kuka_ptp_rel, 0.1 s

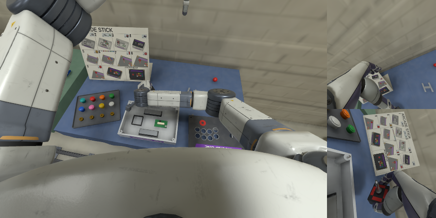R joints 53 5 -89 82 2 -79 51, 562 62 118, 31 -39 -87, 88 47 11, 51, tips 15 13 124, 23 79 125, 6 79 126, -10 42 56, -22 41 51. L joints 102 -2 -70 66 58 -97 62, 620 -93 542, 0 0 -100, -100 0 0, 96, tips 15 12 123, 21 -106 124, 4 -106 125, -13 -107 122, -28 -104 102. Torso joints 776. Base. Head -3 62. Camera 115 -3 728, 47 -2 -88, -5 -100 0

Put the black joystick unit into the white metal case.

R: PTP_REL {A1 -1.19, A2 1.19, A3 1.06, A4 2.77, A5 0.34, A6 0.59, A7 5.09}
R: GRIP(35.8)
